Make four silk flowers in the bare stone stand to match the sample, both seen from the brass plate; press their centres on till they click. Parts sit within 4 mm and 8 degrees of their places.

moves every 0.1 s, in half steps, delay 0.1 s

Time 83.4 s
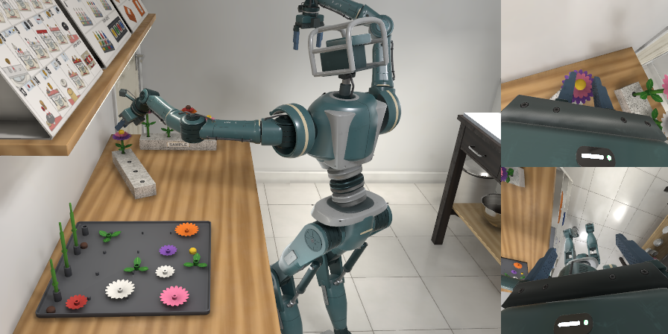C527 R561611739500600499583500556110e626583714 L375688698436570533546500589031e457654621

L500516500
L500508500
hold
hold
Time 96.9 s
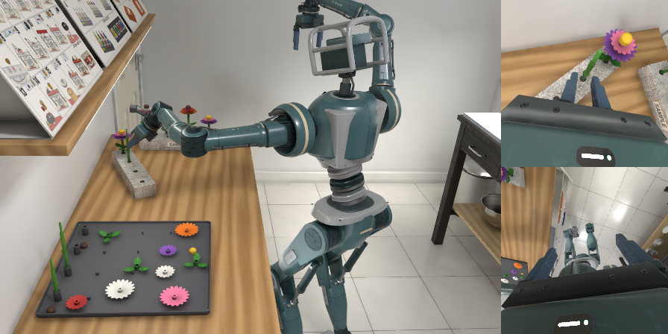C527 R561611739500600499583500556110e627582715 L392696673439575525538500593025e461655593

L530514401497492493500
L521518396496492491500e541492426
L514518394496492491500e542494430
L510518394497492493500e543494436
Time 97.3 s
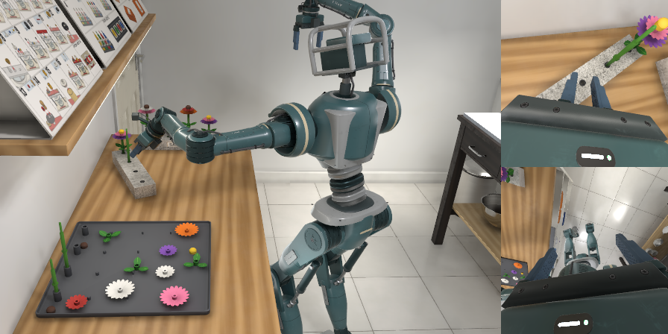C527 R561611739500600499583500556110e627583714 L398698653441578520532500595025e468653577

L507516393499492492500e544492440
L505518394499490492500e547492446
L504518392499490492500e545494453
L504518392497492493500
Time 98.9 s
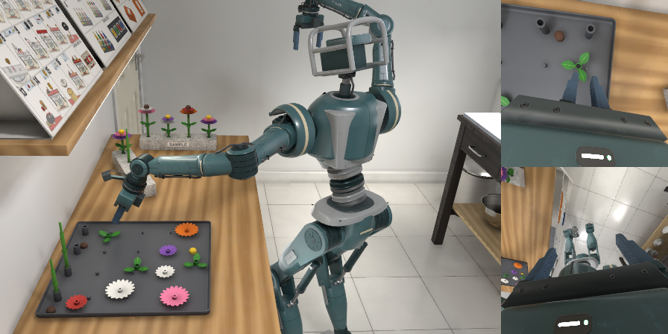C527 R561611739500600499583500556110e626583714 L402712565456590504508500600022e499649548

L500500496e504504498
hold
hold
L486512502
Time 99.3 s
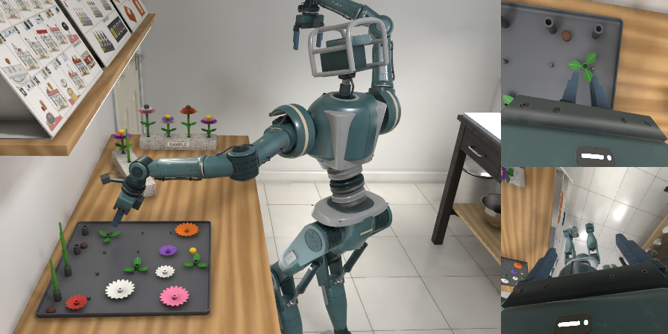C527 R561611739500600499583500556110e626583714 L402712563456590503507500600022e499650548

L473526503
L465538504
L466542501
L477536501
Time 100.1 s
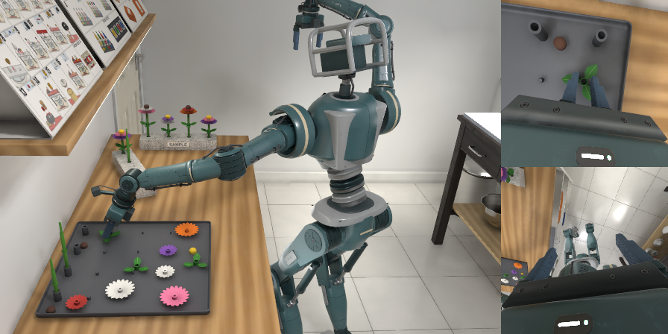C527 R561611739500600499583500556110e626583714 L394723563457590503507500600022e490653553

L500498500500500500477
hold
L500500500
hold
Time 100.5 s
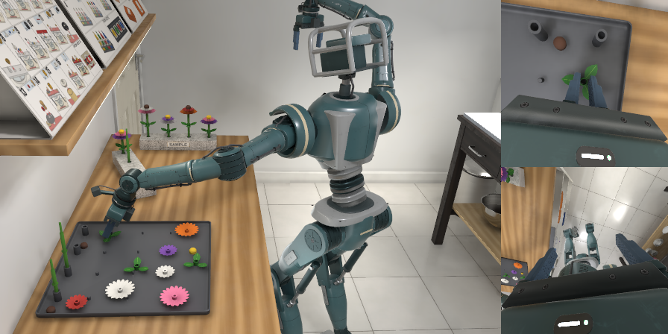C527 R561611739500600499583500556110e626583714 L394723563456590503507500600015e490653553

L500498500
L500482500
L499466503
L501458517e505496496
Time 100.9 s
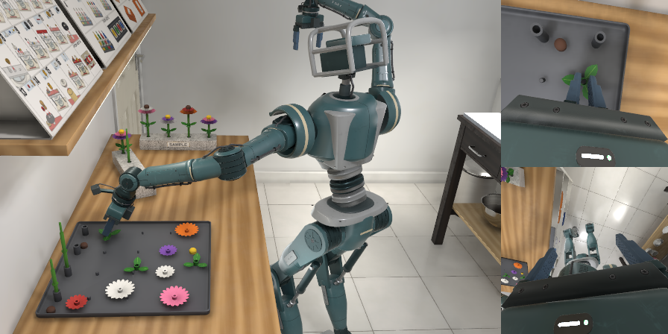C527 R561611739500600499583500556110e626583714 L394721563456590503507500600014e490653553

L502458536
L502458562
L503458584
L501456595
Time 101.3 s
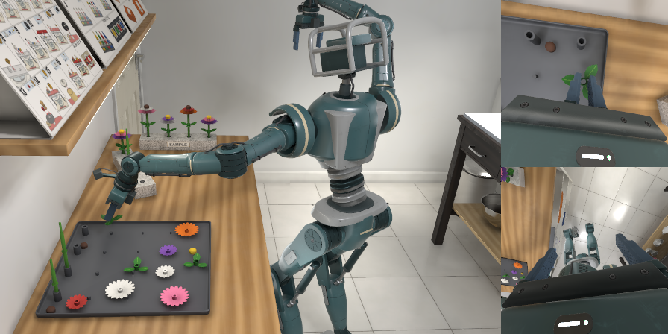C527 R561611739500600499583500556110e626583714 L394711573456590503507500600014e491651553

L502458597e477500516
L502458597500502500500
L502458597
L504458596
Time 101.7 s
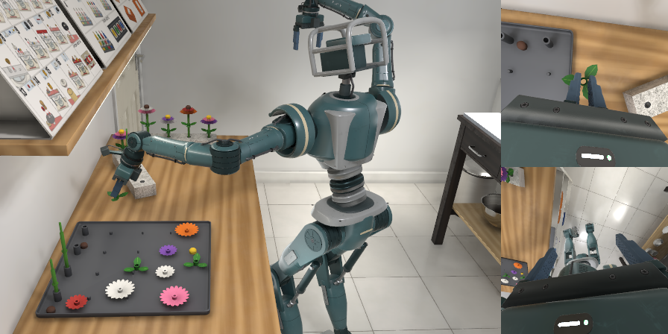C527 R561611739500600499583500556110e626583714 L395702594456590503508500600014e487650556

L502458597
L502458597
L502458597500502500500
L502460597
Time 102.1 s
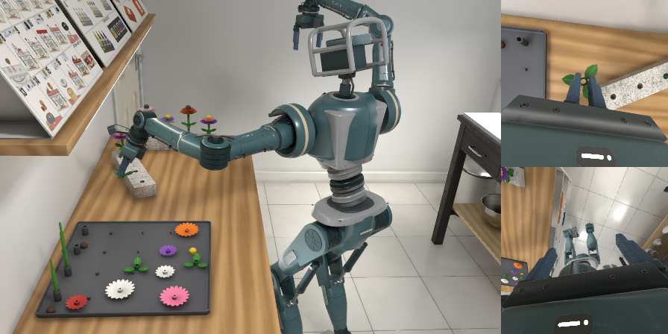C527 R561611739500600499583500556110e626583714 L396693615457590503508500600014e479650563

L501460595
L502458597502502499500
L502458597
L502460597
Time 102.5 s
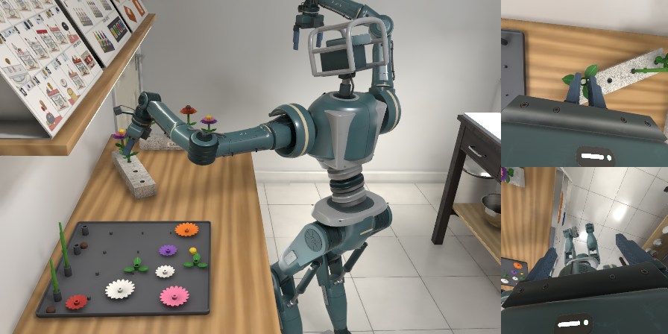C527 R561611739500600499583500556110e626583714 L397684636457590504510500600014e469651575

L503462599
Re498500501 L503464599e468494583
L503466599498502501500e472488588
L503470599e477486590
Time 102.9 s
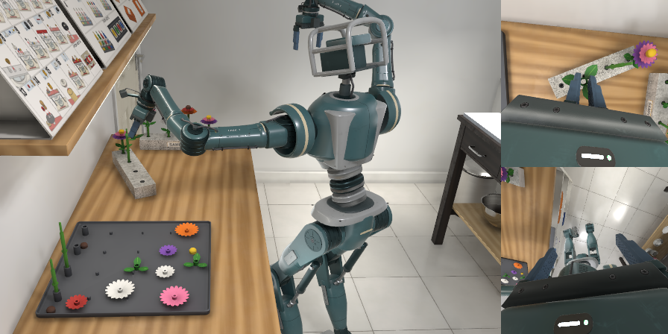C527 R561611739500600499583500556110e626583714 L397676657457590504510500599014e461652592

L504480596
L501494575
L502504551
L501506523
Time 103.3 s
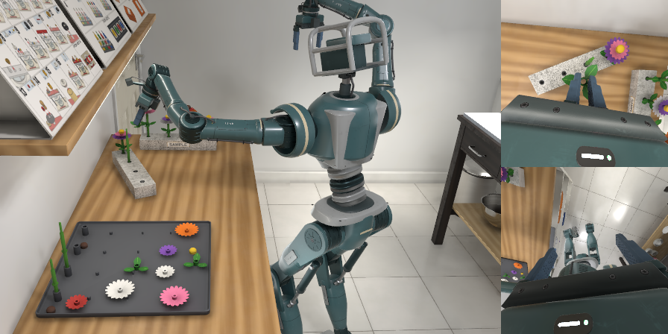C527 R561611739500600499583500556110e626583714 L398672675457590504511501599014e457650610

hold
L500500500502502499500
L500500500
hold
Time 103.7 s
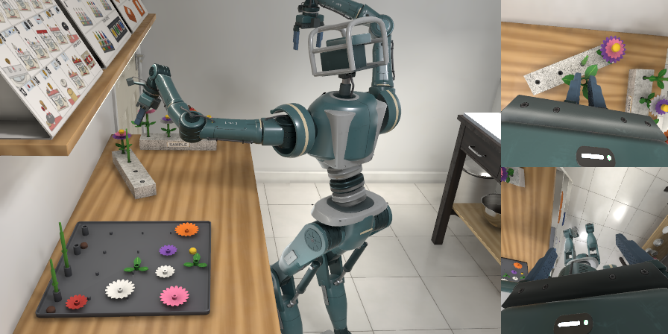C527 R561611739500600499583500556110e626583714 L398673677457590505511500599014e457650613

hold
hold
L483500501
L468500502
L457500505
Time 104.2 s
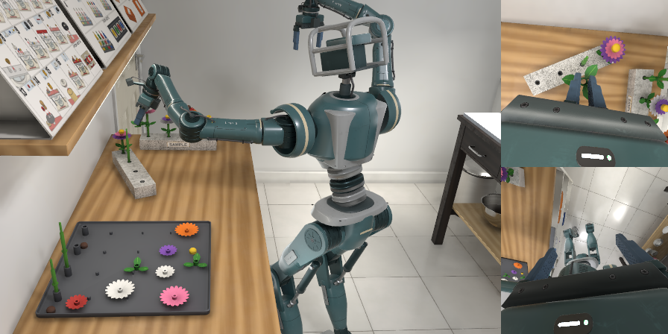C527 R561611739500600499583500556110e626583714 L397673677457590505511500599014e457650613

L452500505499500503500
L456504503
L468508502
L486510502
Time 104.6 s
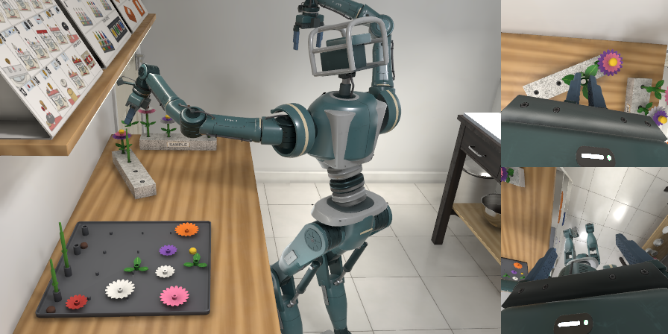C527 R561611739500600499583500556110e626583714 L388673678457590504511501599014e457648620

L496514500
L500518500
L500520500
L500528500
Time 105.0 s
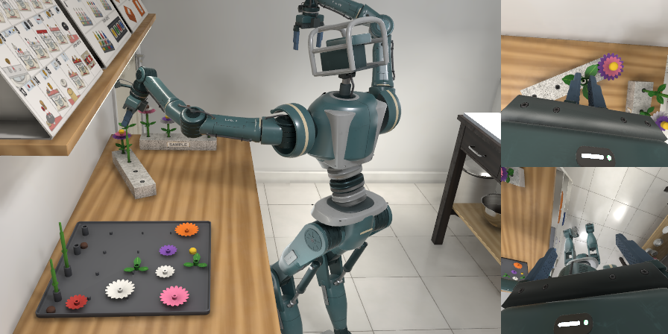C527 R561611739500600499583500556110e626583714 L386676678456590505511501599014e457649621

L500536500
L500536500
L500530500
L500518500
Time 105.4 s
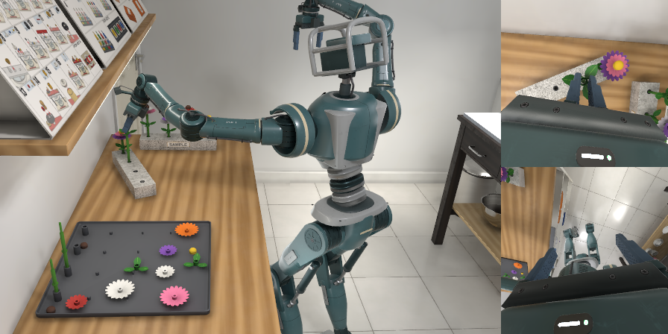C527 R561611739500600499583500556110e626583714 L386683678456590504511501599014e457652619

hold
hold
hold
L500516500
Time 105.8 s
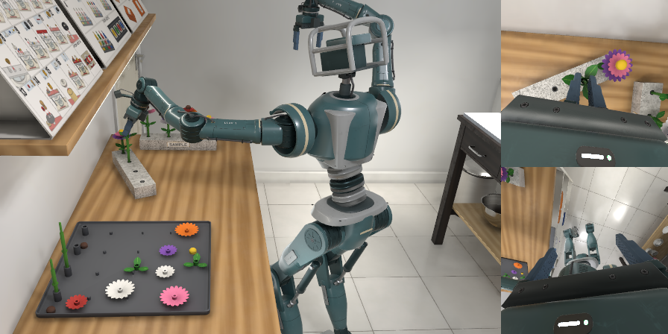C527 R561611739500600499583500556110e626583714 L386685678456590505511500599014e457653619

L500534500
L500548500
L500548500
L500544500
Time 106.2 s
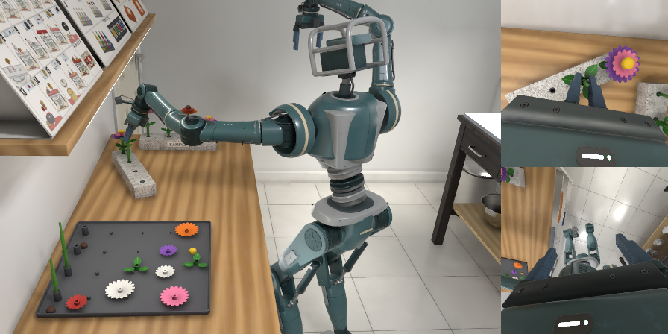C527 R561611739500600499583500556110e626583714 L386693678457590504511501599014e457655618

L500538500
L500524500
hold
hold
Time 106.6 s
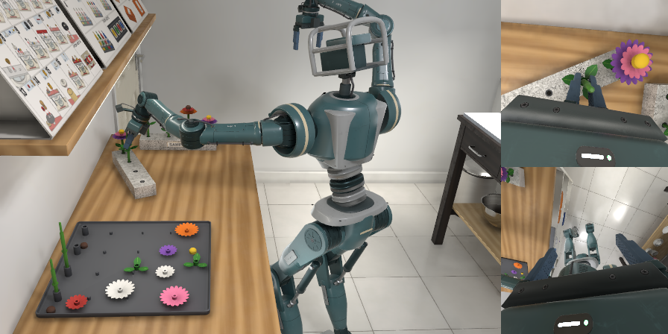C527 R561611739500600499583500556110e626583714 L386699678456590505511500599014e457658617

hold
L500502500500500500510
L500502500500500500509
hold
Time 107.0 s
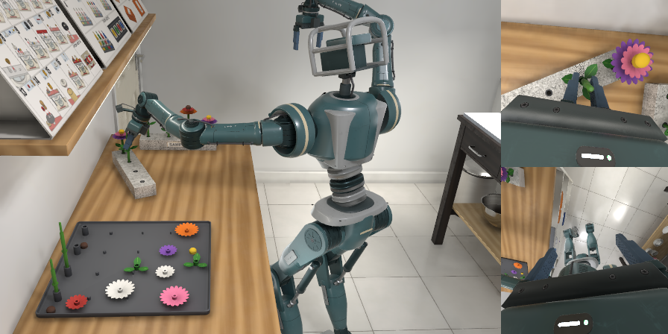C527 R561611739500600499583500556110e626583714 L386700678456590505511500599024e457658617

hold
L502496499
L514484498
L528470495
L540470487500494500500
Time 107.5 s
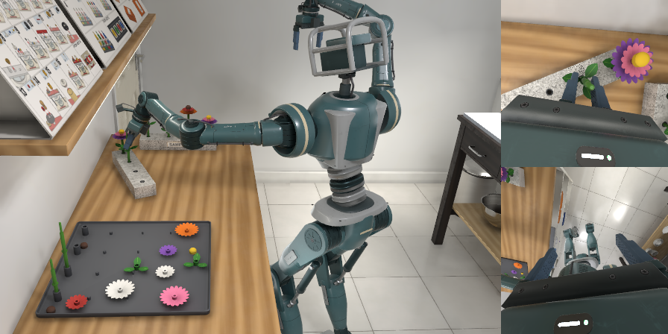C527 R561611739500600499583500556110e626583714 L387698678456590505511500599023e457658616

L548480475500488500500
L560500457500478500500
L568516441500468500500
L569524427500464500500
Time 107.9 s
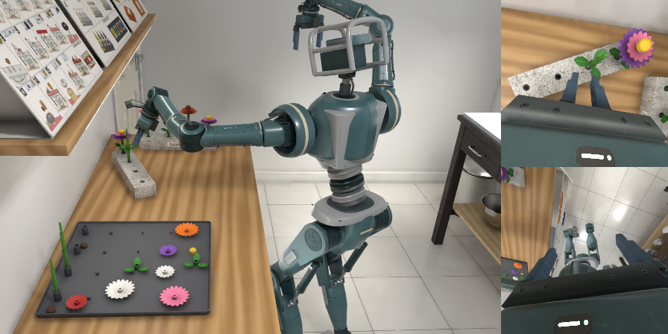C527 R561611739500600499583500556110e626583714 L397694672456590501503500600023e458657606

L564528421500464500500
L559530419500462500500
L556530416500462500500
L556528416498462501500
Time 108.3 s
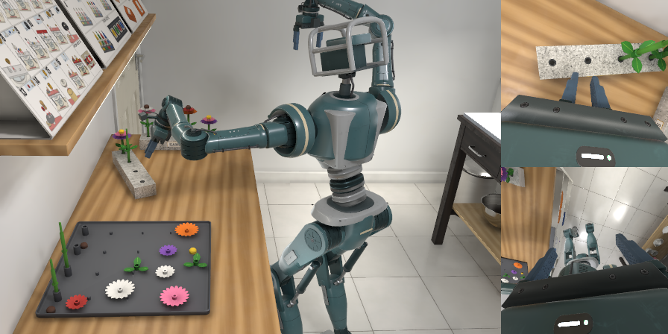C527 R561611739500600499583500556110e626583714 L411700656456589489476500597023e461656591

L555526414497462499500
L552528413497462499500
L551528411500462500497
L551526411500462500500e534482447
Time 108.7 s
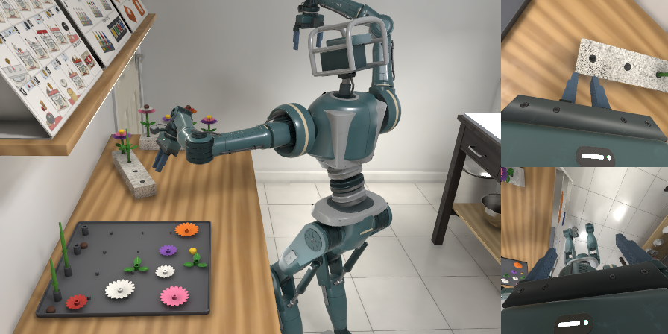C527 R561611739500600499583500556110e626583714 L422705638460589477450500587023e467653579

L552522413498462501500e535482450
L551520415498464501500e538484451
L552518413498464501500
L553516415497464499500
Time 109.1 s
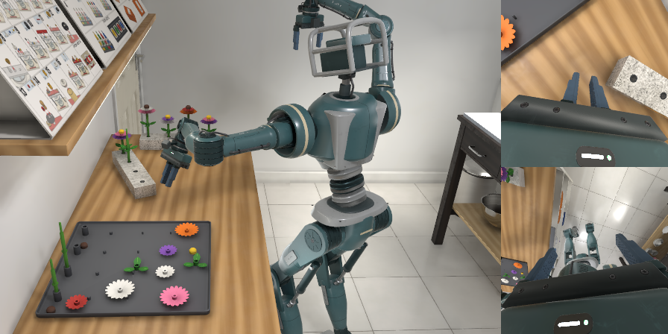C527 R561611739500600499583500556110e626583714 L433710619467588466428500570020e475649567

L553512415497464499500
L553508415498462501500
L556506416498462501500
L556502418499464498500e561480459
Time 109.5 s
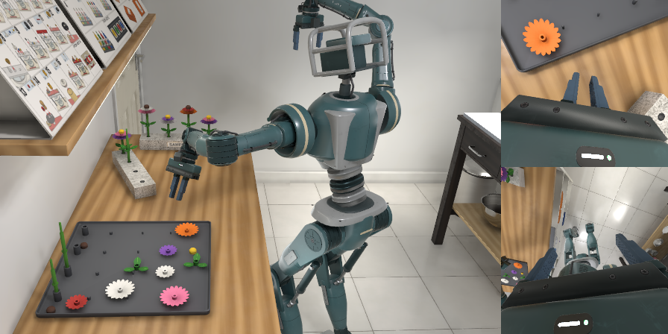C527 R561611739500600499583500556110e626583714 L444713600477587457412500548020e486643557

L554498421499466498500
L543496436498472501500
L530496457498480501500
L515498479
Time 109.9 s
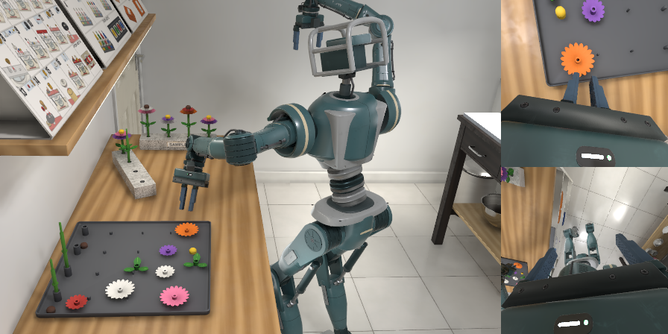C527 R561611739500600499583500556110e626583714 L455713584488587452403500525020e498639550

L506500493
hold
hold
L496512486
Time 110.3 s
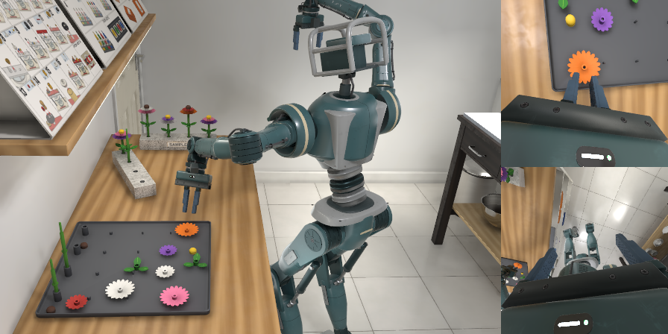C527 R561611739500600499583500556110e626583714 L457713581490587451402500521020e501638549

L493526473
L493536464
L494540466
L496538476
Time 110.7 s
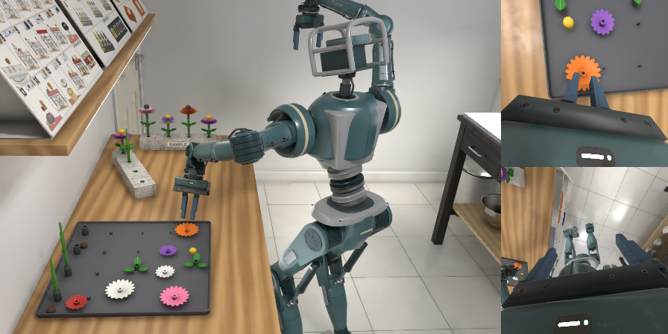C527 R561611739500600499583500556110e626583714 L456718576490587451402500521020e502637548

L497530488
L499516498
L500504500e498508501
Le502508499
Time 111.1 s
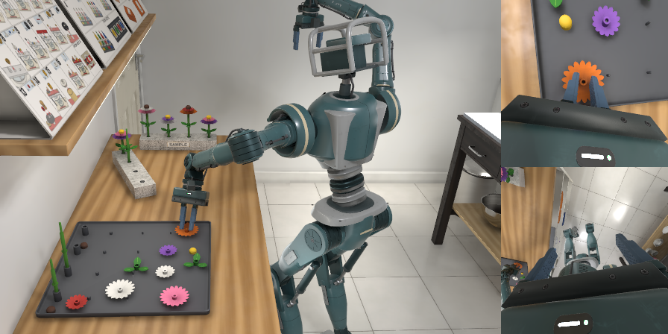C527 R561611739500600499583500556110e626583714 L456724573490587451402501521020e501637549

hold
hold
L500500500499500498479
hold
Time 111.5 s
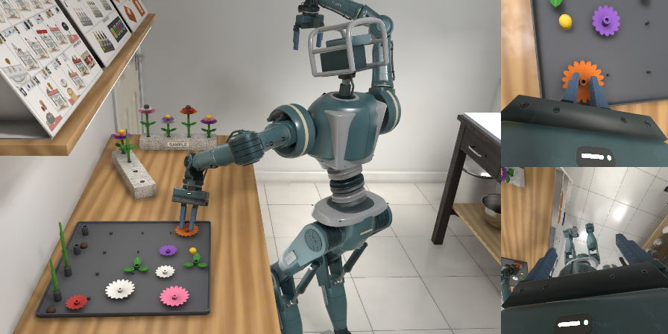C527 R561611739500600499583500556110e626583714 L456724573490587451402500521020e502638548

L500500500500500500500
hold
L500498500
L500484500
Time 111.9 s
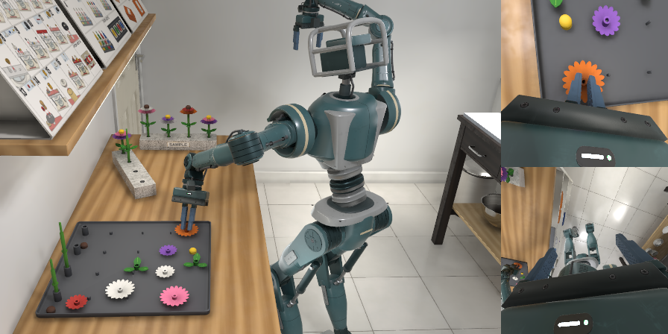C527 R561611739500600499583500556110e626583714 L456724573490587451402501521012e501638548

L498468501
L490466508500504500500
L481472521500508500500
L461476542500518500500
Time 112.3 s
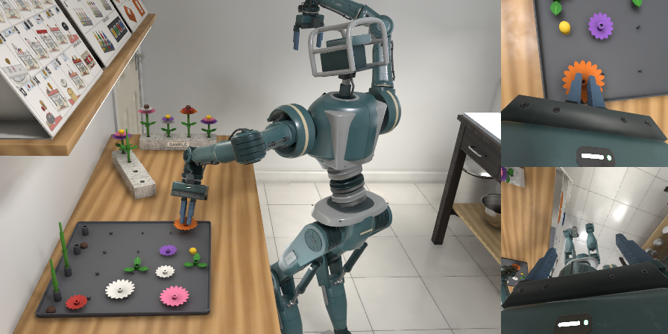C527 R561611739500600499583500556110e626583714 L454718574489587451403501523012e503637548

L445476560500526500500
L436478570500530500500e445524525
L432480576500532500500e442528531
L431478579500534500500e443524535
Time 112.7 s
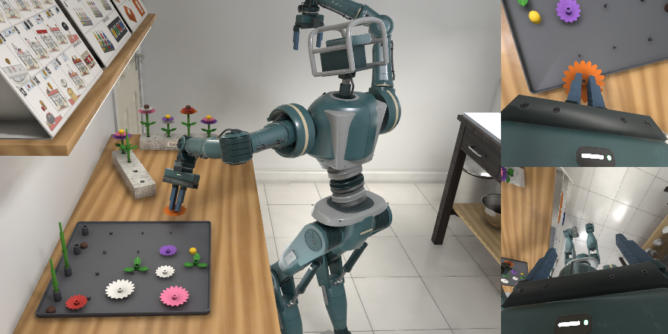C527 R561611739500600499583500556110e626583714 L443713588481587455409501541012e494640552

L433478578500534500500e446522538
L436474579501534502500e451522538
L440470579501532502500e454522539
L443464581501532502500e455522543
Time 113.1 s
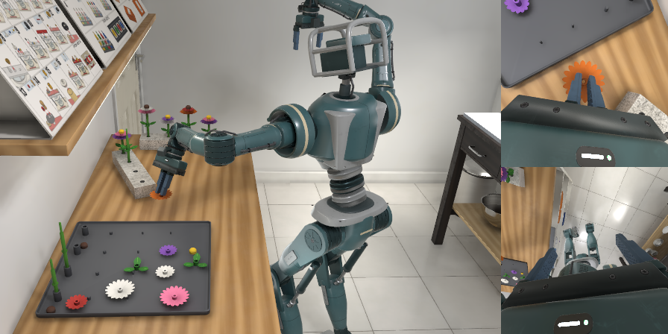C527 R561611739500600499583500556110e626583714 L429708605470587461422501563012e482645560

L445462582500534500500e458522544
L451458584500534500500
L454456582501532502500
L459454582501532502500
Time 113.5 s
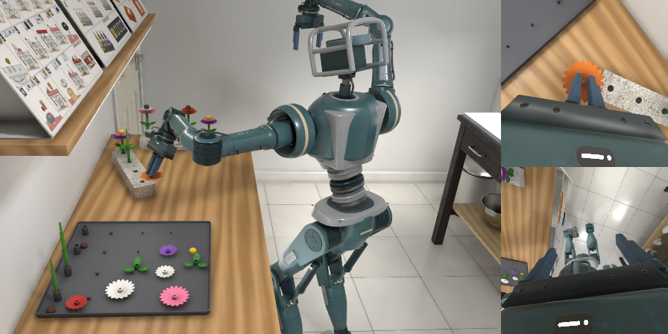C527 R561611739500600499583500556110e626583714 L418699623461587470440501580012e473650570

L460452584501534502500
L460450584499534503500
L460452584500532500500
L460452584500532500500
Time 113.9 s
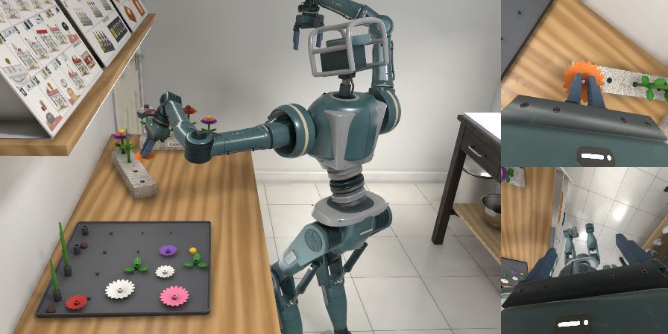C527 R561611739500600499583500556110e626583714 L409689641455587480461501592012e465654582

L462452585501534502500e474500567
L464452585501532502500e478492566
L466456579501530502500
L473464564501524502500
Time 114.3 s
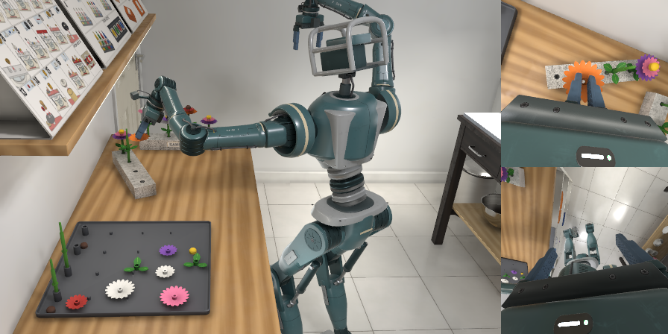C527 R561611739500600499583500556110e626582714 L401678659451587492484500599012e460654597

L481474543501518502500
L491486521
hold
L499500498500500500500
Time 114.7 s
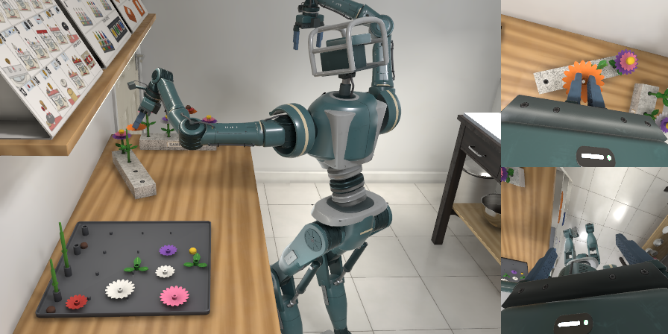C527 R561611739500600499583500556110e626583714 L398673667450587497495500600012e458653606

hold
hold
L486500513
L470500526
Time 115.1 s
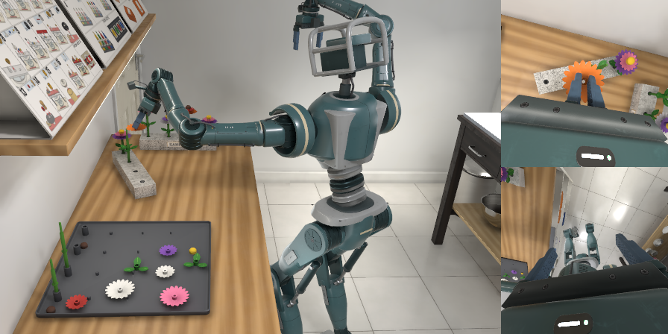C527 R561611739500600499583500556110e626583714 L397673667450587497495500600012e458653606

L457500538
L454500541
L460504534
L470508526
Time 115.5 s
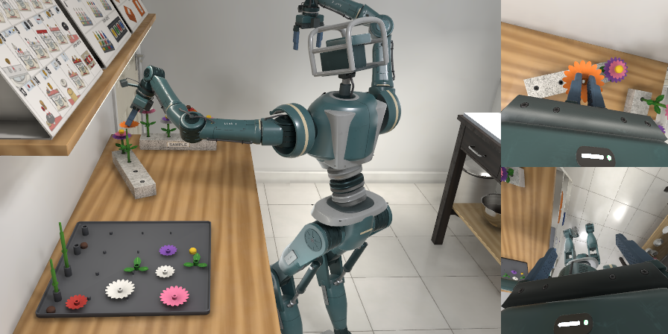C527 R561611739500600499583500556110e626583714 L389674675451587497495500600012e457652617

L484514513
L496520506
L500526500
L500534500
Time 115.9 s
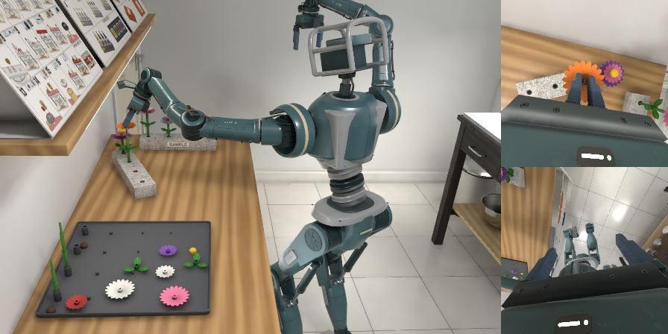C527 R561611739500600499583500556110e626583714 L386677678450587497495500600012e457652622

L500538500
L500538500
L500524500
hold
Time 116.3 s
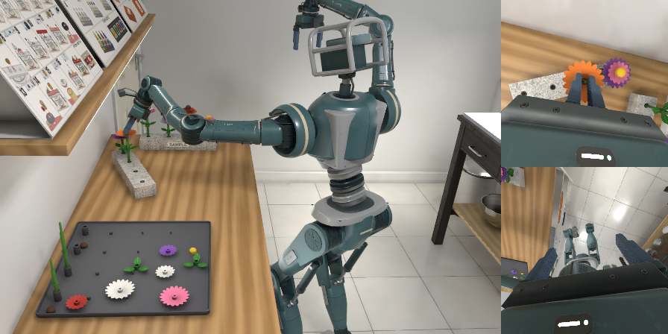C527 R561611739500600499583500556110e626583714 L386685677450587497495500600012e457655621

hold
hold
L500502500499500498510
L500502500500500500508
L500502500500500500500
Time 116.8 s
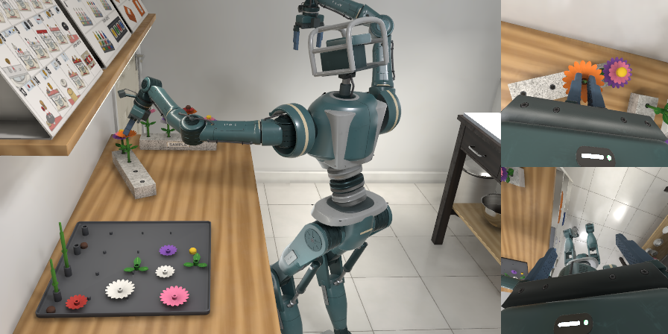C527 R561611739500600499583500556110e626583714 L386685677451587497495500600014e457656621

L499500498
L500496500
L505482502
L513464499
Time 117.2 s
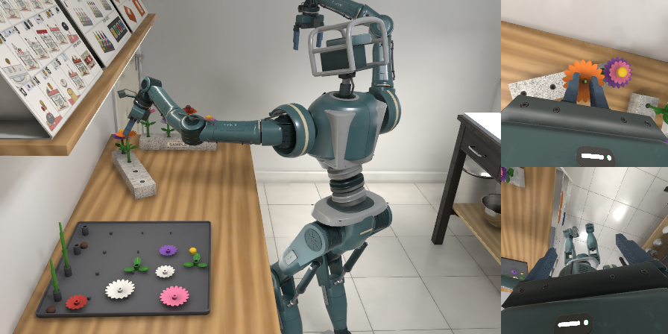C527 R561611739500600499583500556110e626583714 L386685677451587497495500600020e457656620

L517452484
L518450464501496502500
L514450440499494503500
L512458421499492503500
